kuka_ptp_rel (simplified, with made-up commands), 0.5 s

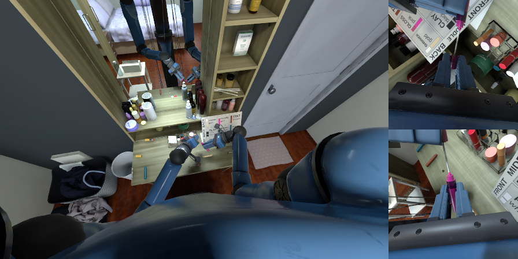R joints 18 -1 96 52 -103 116, 432 -150 139, 8 79 -61, 84 -38 -39, 15. L joints -39 -7 110 -2 -45 54, 473 -91 194, 67 -51 -54, 4 75 -66, 15. Torso joints 731. Base. Camera 98 -13 893, 52 -10 -85, -19 -98 0

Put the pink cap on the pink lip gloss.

R: GRIP(0.0)
L: PTP_REL {A1 -2.80, A2 -0.30, A3 -1.79, A4 -3.52, A5 1.91, A6 4.11}
L: GRIP(0.0)
